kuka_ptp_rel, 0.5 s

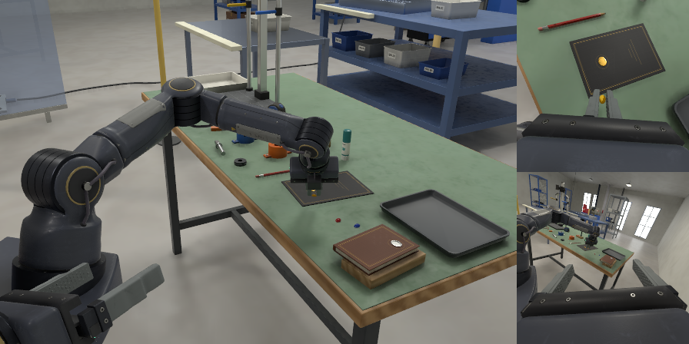R joints 9 1 -10 135 74 73 19, 340 -97 288, 31 95 -7, 90 -27 35, 110. L joints -111 -61 -108 80 70 -88 109, 465 603 48, -4 53 -84, 99 15 5, 12. Torso joints 531. Camera 592 -455 610, -22 87 -44, 97 25 0

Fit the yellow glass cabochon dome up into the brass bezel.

L: PTP_REL {A1 -4.46, A2 -4.28, A3 -0.29, A4 -22.67, A5 3.59, A6 -4.76, A7 -1.94}
L: GRIP(9.7)
